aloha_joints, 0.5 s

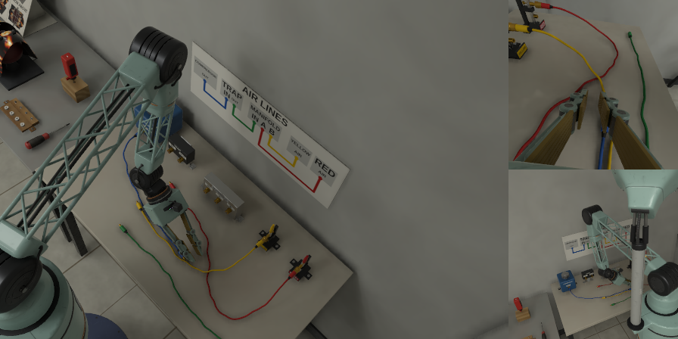R joints -14 69 127 90 -45 23, 538 -121 855, -2 -74 -67, -100 3 0, 25. Torso joints 332. Base. Camera 46 -584 2455, 48 29 -83, 68 -72 14
[-0.245, 1.213, 2.221, 1.569, -0.792, 0.397, 0.14, 0.332, 0.000, 0.000, 0.000]

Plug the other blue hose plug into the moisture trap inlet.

[-0.250, 1.226, 2.247, 1.532, -0.784, 0.455, 0.14, 0.332, 0.000, 0.000, 0.000]
